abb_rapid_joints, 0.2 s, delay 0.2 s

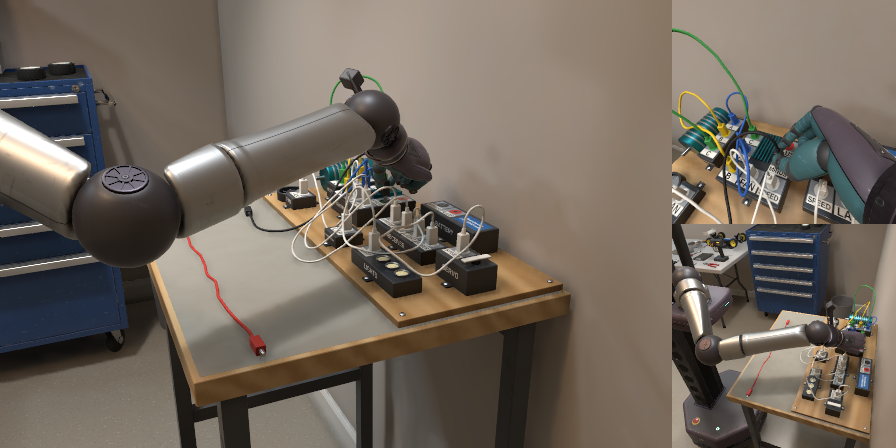R joints 44 108 106 69 94 -48 -158, 732 54 898, -2 67 -74, 100 7 4, 1, tips 15 36 124, 16 58 126, 6 45 63, -11 43 56, -22 42 51. Torso joints 687. Base. Camera 265 -842 1190, 36 87 -34, 92 -39 -2
MoveAbsJ [43.9,108.3,105.7,69.3,93.8,-47.5,-157.8], vmax, fine, tool0;
g_MoveTo 0.6;
Set_thumb [15.5,36.0,124.1];
Set_index [15.7,57.9,126.1];
Set_middle [6.4,45.2,62.9];
Set_ring [-10.5,43.1,55.7];
Set_little [-22.1,42.2,50.9];
Set_torso [687.1];
Set_base [0.0,0.0,0.0];

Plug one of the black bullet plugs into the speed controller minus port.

MoveAbsJ [44.7,108.4,103.8,69.8,94.4,-45.4,-158.8], vmax, fine, tool0;
g_MoveTo 0.2;
Set_thumb [16.2,48.1,120.0];
Set_index [17.7,43.9,121.1];
Set_middle [6.3,45.3,62.8];
Set_ring [-10.7,43.4,55.4];
Set_little [-21.7,42.2,51.0];
Set_base [-0.1,0.0,0.0];
